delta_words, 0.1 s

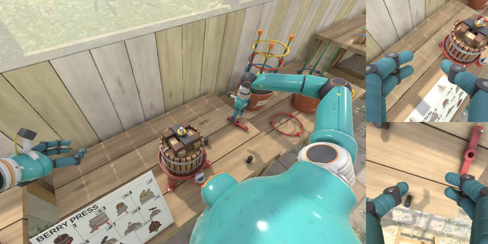R 282 696 641, -1 100 0, 58 1 81, 50, tips 0 -35 145, 12 33 146, -12 33 146. L -314 413 259, 22 64 74, 96 1 -29, 37, tips 0 28 145, 12 -26 146, -12 -26 146. Base. Camera 905, -1 75 66, 100 1 0

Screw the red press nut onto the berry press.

R right 22 down 38 away 34 cw 3 open 3t500499500i500503500m500502500 L right 0t500500500i500500500m500500500 B500500500
